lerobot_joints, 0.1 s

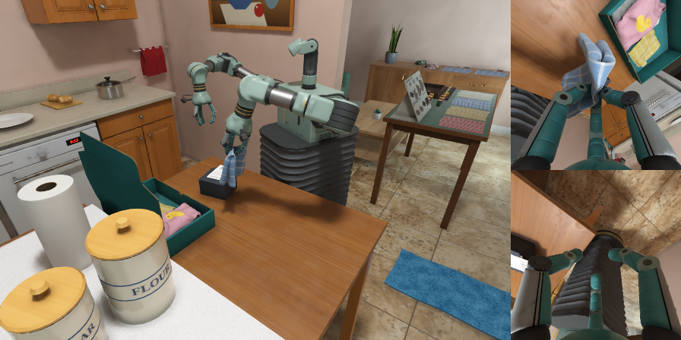R joints 132 59 -122 110 -91 97 -15, 429 -297 180, 0 17 -98, -87 -48 -9, 45, tips 0 -31 146, 26 15 147, -26 16 146. L joints 121 48 -99 102 -99 95 38, 512 205 247, 24 -24 -94, 95 24 18, 1, tips 0 8 147, 9 -4 148, -7 -4 147. Torso joints 254. Base. Camera 882 1080 710, -41 -77 -50, -88 48 -1
{"right_j1.pos": 132.4, "right_j2.pos": 58.6, "right_j3.pos": -122.0, "right_j4.pos": 109.9, "right_j5.pos": -91.3, "right_j6.pos": 97.2, "right_j7.pos": -14.8, "right_grip.pos": 32, "right_thumb_x.pos": 0.0, "right_thumb_y.pos": -31.0, "right_thumb_z.pos": 146.4, "right_index_x.pos": 26.4, "right_index_y.pos": 15.1, "right_index_z.pos": 146.6, "right_middle_x.pos": -26.3, "right_middle_y.pos": 15.8, "right_middle_z.pos": 146.3, "left_j1.pos": 121.5, "left_j2.pos": 47.8, "left_j3.pos": -99.4, "left_j4.pos": 102.2, "left_j5.pos": -98.5, "left_j6.pos": 95.2, "left_j7.pos": 38.5, "left_grip.pos": 1, "left_thumb_x.pos": 0.0, "left_thumb_y.pos": 8.1, "left_thumb_z.pos": 146.9, "left_index_x.pos": 8.8, "left_index_y.pos": -4.2, "left_index_z.pos": 147.6, "left_middle_x.pos": -6.9, "left_middle_y.pos": -3.6, "left_middle_z.pos": 147.3, "t1.pos": 254.4, "forward.pos": 0.0, "left.pos": 0.0, "turn_left.pos": 0.0}

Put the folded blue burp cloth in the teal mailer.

{"right_j1.pos": 132.6, "right_j2.pos": 58.6, "right_j3.pos": -121.9, "right_j4.pos": 110.2, "right_j5.pos": -91.3, "right_j6.pos": 97.2, "right_j7.pos": -14.4, "right_grip.pos": 32, "right_thumb_x.pos": 0.0, "right_thumb_y.pos": -31.1, "right_thumb_z.pos": 146.3, "right_index_x.pos": 26.2, "right_index_y.pos": 14.9, "right_index_z.pos": 146.5, "right_middle_x.pos": -26.5, "right_middle_y.pos": 15.6, "right_middle_z.pos": 146.5, "left_j1.pos": 121.6, "left_j2.pos": 48.1, "left_j3.pos": -99.5, "left_j4.pos": 102.4, "left_j5.pos": -98.6, "left_j6.pos": 95.3, "left_j7.pos": 38.4, "left_grip.pos": 31, "left_thumb_x.pos": 0.0, "left_thumb_y.pos": -23.0, "left_thumb_z.pos": 124.3, "left_index_x.pos": -29.3, "left_index_y.pos": 16.7, "left_index_z.pos": 111.6, "left_middle_x.pos": 29.9, "left_middle_y.pos": 17.1, "left_middle_z.pos": 110.8, "t1.pos": 254.4, "forward.pos": 10.6, "left.pos": -13.4, "turn_left.pos": -6.1}
